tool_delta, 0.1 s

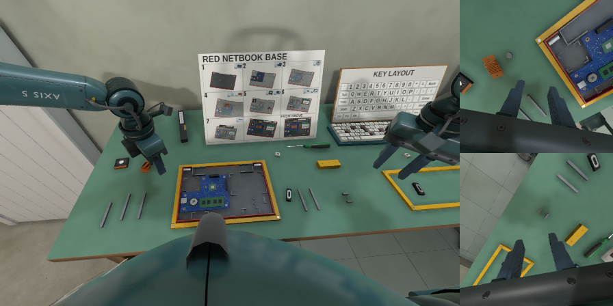R 366 327 250, 0 100 0, -80 0 60, 39. L -203 395 311, 0 100 0, 71 0 -70, 38. Base. Head -5 48. Camera 1302, 0 74 67, 100 0 0

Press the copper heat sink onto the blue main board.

R500500500 L491443503501499460506 B500500500
